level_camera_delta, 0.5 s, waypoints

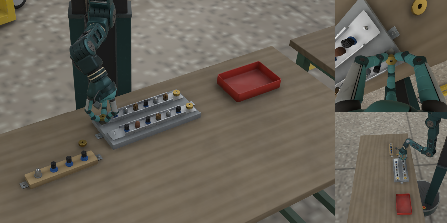R -171 1187 1441, 0 100 0, -84 -1 55, 18, tips 0 -17 151, 15 9 151, -16 9 152. Base. Camera 1229, 2 63 78, 100 -4 0

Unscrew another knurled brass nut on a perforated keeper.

R500499500500437499501t500499500i501500500m499500500 B500500500
